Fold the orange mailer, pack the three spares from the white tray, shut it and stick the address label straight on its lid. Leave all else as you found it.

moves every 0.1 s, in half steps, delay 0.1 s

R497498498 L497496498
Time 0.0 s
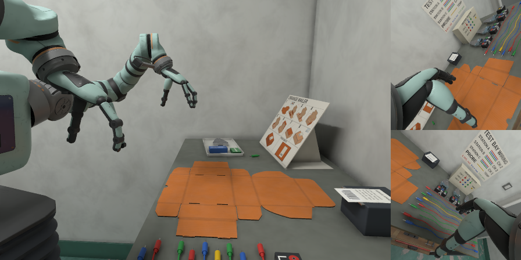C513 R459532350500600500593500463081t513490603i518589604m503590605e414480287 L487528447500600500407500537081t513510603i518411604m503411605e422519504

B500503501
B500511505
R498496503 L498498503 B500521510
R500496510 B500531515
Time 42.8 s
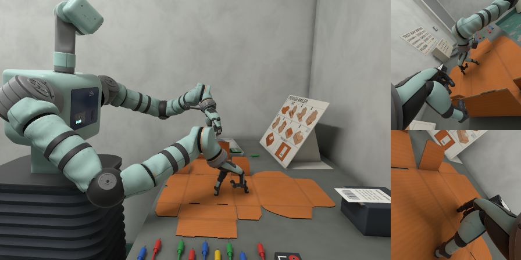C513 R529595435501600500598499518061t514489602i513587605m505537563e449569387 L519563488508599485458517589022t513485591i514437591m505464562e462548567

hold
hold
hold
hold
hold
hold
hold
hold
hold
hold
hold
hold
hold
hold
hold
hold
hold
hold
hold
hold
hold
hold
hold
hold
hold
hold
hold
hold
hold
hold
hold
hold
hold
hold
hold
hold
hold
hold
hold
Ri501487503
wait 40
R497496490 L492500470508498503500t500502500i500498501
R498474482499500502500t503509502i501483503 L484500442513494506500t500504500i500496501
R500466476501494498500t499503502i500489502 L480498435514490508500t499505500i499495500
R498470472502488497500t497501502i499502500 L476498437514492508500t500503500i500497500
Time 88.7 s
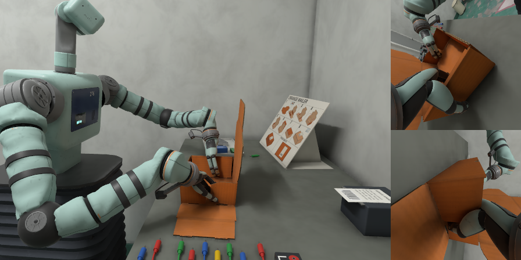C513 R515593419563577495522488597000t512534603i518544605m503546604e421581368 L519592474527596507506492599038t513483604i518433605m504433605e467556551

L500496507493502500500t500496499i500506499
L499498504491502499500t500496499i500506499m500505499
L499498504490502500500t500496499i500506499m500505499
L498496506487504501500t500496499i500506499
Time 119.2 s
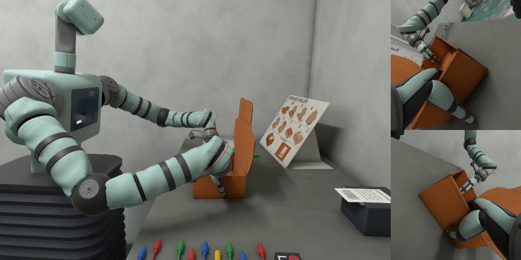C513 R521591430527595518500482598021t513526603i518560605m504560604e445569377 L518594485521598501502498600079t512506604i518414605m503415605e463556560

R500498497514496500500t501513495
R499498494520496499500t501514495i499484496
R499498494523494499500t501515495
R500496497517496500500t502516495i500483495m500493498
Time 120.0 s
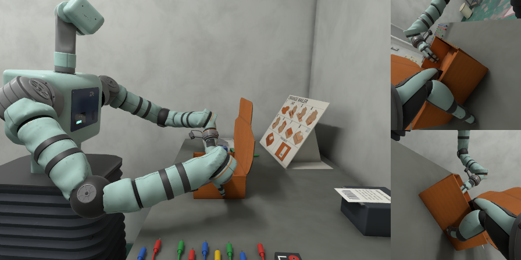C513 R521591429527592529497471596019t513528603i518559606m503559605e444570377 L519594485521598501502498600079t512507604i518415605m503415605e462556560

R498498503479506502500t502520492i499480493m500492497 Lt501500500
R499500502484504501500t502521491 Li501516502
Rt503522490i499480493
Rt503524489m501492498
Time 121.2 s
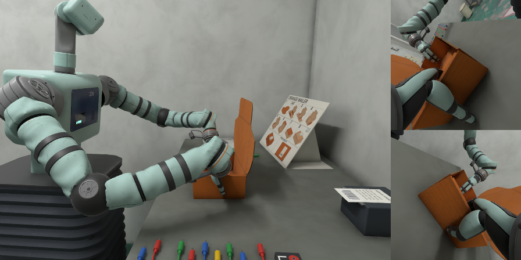C513 R521591429527595518500481598014t513529603i518555605m504556604e445568377 L518594485521598501502499600079t513507604i518415605m503415605e463556560

Rt505533482i498474489
R499500502504498501500t505533481
R499498502513496499500t505534480i498478490m501491498
R499496502520494499500t505533480
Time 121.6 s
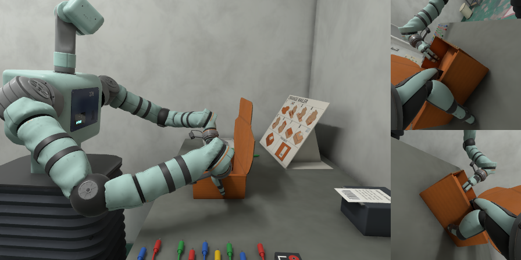C513 R521591429526594521500479598004t514532602i518548603m503550602e445569377 L519594484521598501502499600079t512507604i518416606m503415605e462556560

R498496503523494499500i498480490
R499496504518494498500m500493497
Rt505533480
R500496503500500500500
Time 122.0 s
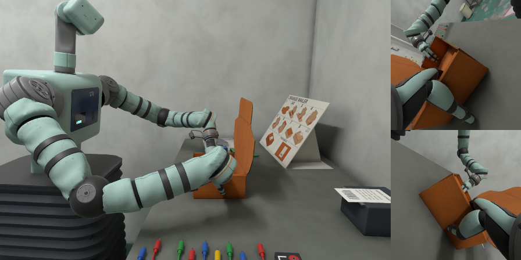C513 R521591429526591531496469595004t513530603i518546603m504548603e444570377 L518594484521598501502499600079t512507604i518415605m503415605e462556560

R499498504492502501500
R498498506487502501500t506535477m500495497 Lt501500500i501515502
R500498507484502501500e507496505
R500498507487502501500t505533479
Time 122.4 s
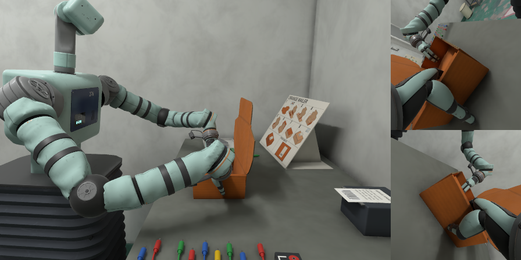C513 R521591429526594522499478597004t513532602i518548604m504549603e444569377 L518594484521598501502499600079t513507604i518416606m503415605e462556560

Li501514502
Lt500499500
R498498506500500500500
hold
Li501513502
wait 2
R500502507492502487500t505530483i498482491m500495498
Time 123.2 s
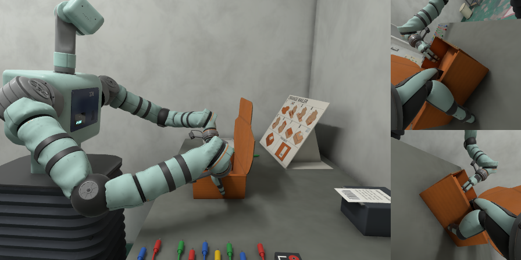C513 R521591429526595517500482598004t513532602i518547604m504549603e445569377 L518594484521598501502498600078t513506604i518416605m503415605e463556560

R501504508484506474500t504524488i498486494m500497499 Lt499500500i502513503
R501508508483508469500t503519491i498489495m500499500
R504510508483508469500t502517493i499491497m500500501
R507514507487506474500t502514494i501493497m500501500
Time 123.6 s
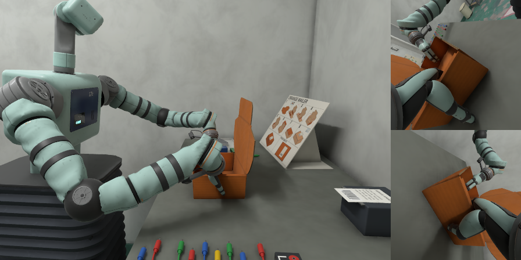C513 R521592429544589506503492600004t514532603i516548604m504550604e440573376 L518594485521598501502498600078t512506604i517416606m503415605e463556559

R508518506492502480500t502513495i501494498m500501500 Li502512502
R507524505495502487500t500511496i500493497m500498499 Li503512502
R507530505497502490500t500510497i499494498
R507530505497500493500m500499500 Lt501499499
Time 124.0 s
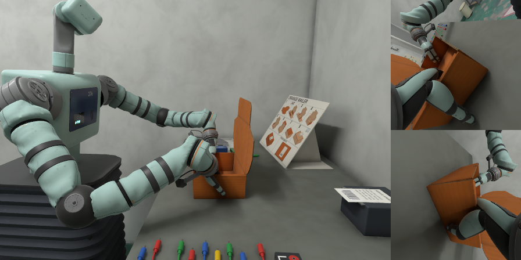C513 R522592429555584500504497600006t515531603i518548604m504551604e437576377 L518594485521598502502498600079t512506604i517415606m503415605e463556559

Rt500511497 Li503512501
R507526500499498494500i500496499 Lt501500500i503512502
Rt501511497 Lt500501501
hold
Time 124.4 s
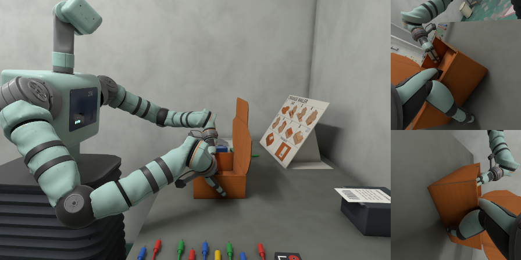C513 R522593430555583500505498600006t513529604i517546603m504549604e437576377 L518594485521598502502498600078t513505604i517415605m503415605e463556559

Ri500497499 Li504513502
hold
hold
R504502501500500500500 L504502501500500500500i504514503
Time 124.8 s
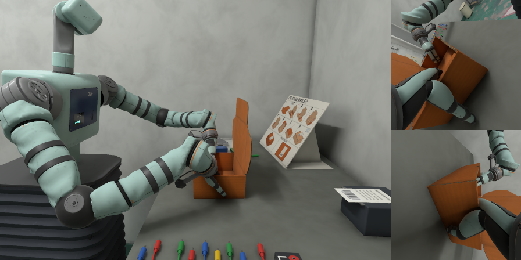C513 R522593430555583499505498600007t513529604i517546604m504549604e437576377 L518594485521598501502498600079t513506605i517414605m503415605e463556559

hold
hold
Rt501511496i500494498m500499500 Lt500501500i501509502
Li500508502
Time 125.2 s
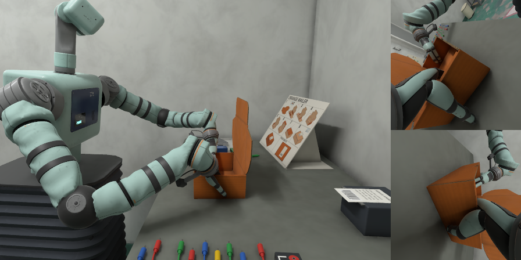C513 R522592430554584499505498600006t513530604i517547604m504550604e438576376 L519594484521598500502500600077t513506605i521419606m503415605e462556560

R502506501 Li500507501
R503518500499498494500 L498514503509500501500i500506501
R506530499499498492500 L498522506513502502500t499500500i500505501
R507532497 L499524504513502502500i499505501
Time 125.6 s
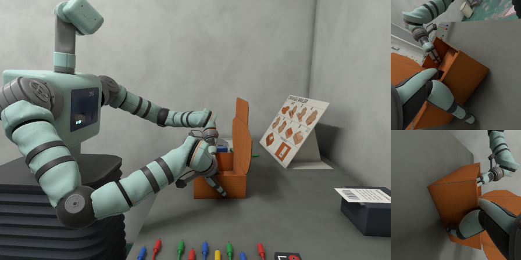C513 R522593430557583499505498600006t513529604i517546604m504549604e437576377 L518594485521598502502497600079t513507604i518416606m503415605e463556559

Lt500499500i501506501
L504522501
hold
L507518500509498501500
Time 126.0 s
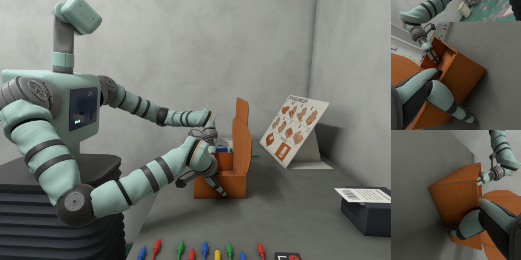C513 R522593430555583499505498600006t513529604i517546604m504549604e437576377 L518594485521598503502497600079t512506604i516415605m503415605e463555559

R510528497 L510496502509488501500i504507501
R510526497i500496499 L514470505509478501500t500498500i502506500m500502500
R510524497t501510497i500497499 L512446501506482499500t500495501i500502500
R508522499501496491500t501507498i500498499 L507436497503492500500t500489501i498501500m500504500
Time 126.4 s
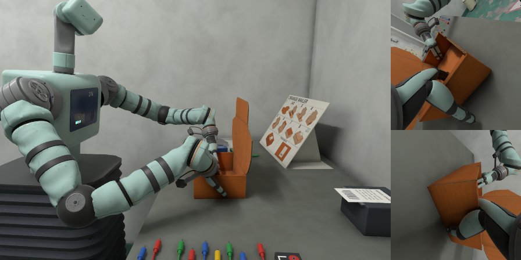C513 R522593430555583499505498600006t513529604i518546604m504549604e438576377 L519590486520598508492494599074t513505604i519421606m503416605e464553560

R508520499t500502500i500499500 L503436495t500498500i499499499
R510520497t499500500i499500500 L503438492t500499500i499501500m500501500
R510518497t499499500i500501500m500502500 L503440492t500496500i500504500m500503500
R507516497t499502499i500500499m500501500 L503442495t500500499i500499500m500501500
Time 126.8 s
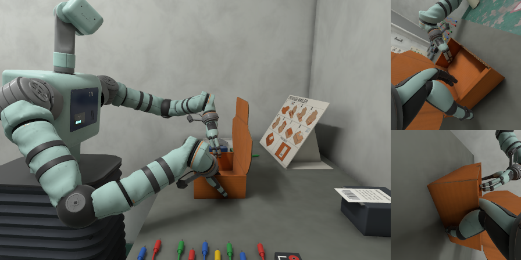C513 R523593430556583500503498600009t513527604i517546604m504549604e437576377 L520576485520598509490493599068t513500605i518421606m503419605e467545561

R507514497501498496500t499501499i500501500m500501500 L503464495t500497500i500503500m500502500
R505506496500498497500t499500499i500503500m500502500 L501488496t500501499i500500499m500503500
R505478496499498504500t499493500i500511502m500509501 Lt500496500i500502500
R505446496502498511500t499497500i500506501m500504501 Lt500501500i500499500
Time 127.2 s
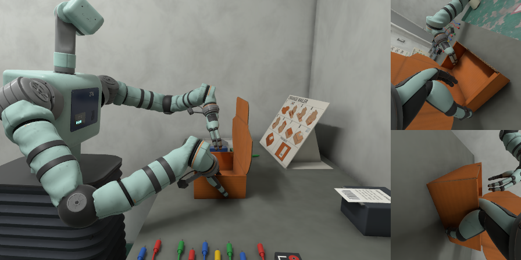C513 R524591430555584500503499600015t513524604i517550604m504552604e439574376 L520570485520598509490493599062t513497604i518424605m503422605e469540560

R498424499501500516500t500492500i500510501m500508501
R493420500499500519500t500498500i500504500m500503500
R493420500500500524500t500494500i500509500m500508500e548440497
R494426501500500524500t500494500i500508500m500507500
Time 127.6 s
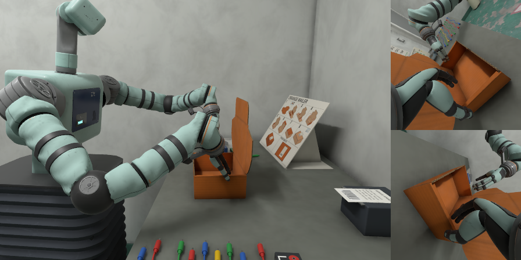C513 R523575430542591500503499600028t512519604i517559605m503559605e449562373 L520570484520598509490493599063t513499605i518423605m503423605e469540561

R497456500500500517500
R498486499
hold
hold
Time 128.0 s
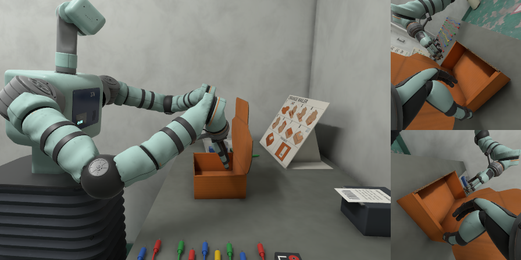C513 R523569430535594500503499600039t512513604i517565605m503565605e452557373 L520570484520598509490493599063t513499605i518423605m503423605e469540561

hold
hold
hold
R497500498
hold
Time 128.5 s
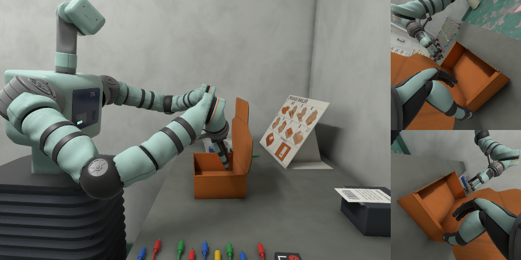C513 R522569430535594500503499600040t512513604i517565605m503565605e452557373 L520570485520598509490493599063t513499605i518423605m503423605e469540561

hold
hold
B504502498
B513509492
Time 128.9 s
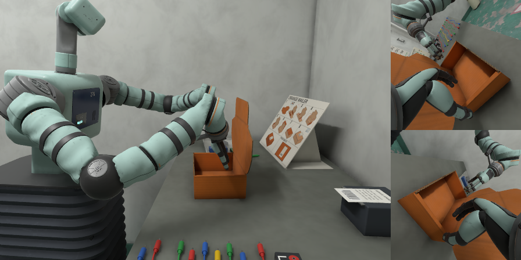C513 R522570429535594500503499600040t512513604i517565605m503565605e452557373 L520570484520598509490493599063t513499605i518423605m503423605e469540561

B522515487
R507502507 B523516486
B515510491
L493494500
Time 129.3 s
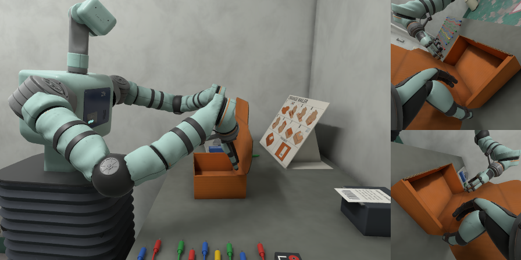C513 R531570430534594499507499600040t512513604i517565605m503565605e457557375 L531571485519598508493493600063t513499605i518423605m503423605e480540562

hold
hold
hold
hold
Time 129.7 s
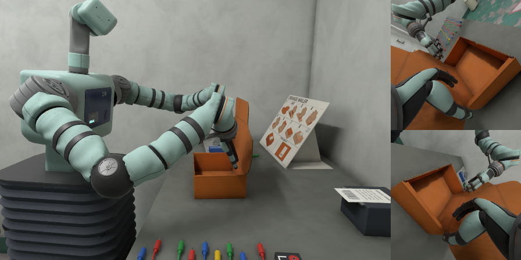C513 R529569429535594499507498600040t512513604i517565605m503565605e457557375 L529569484521598508494493600063t513499605i518423605m503423605e482540563

hold
hold
hold
hold
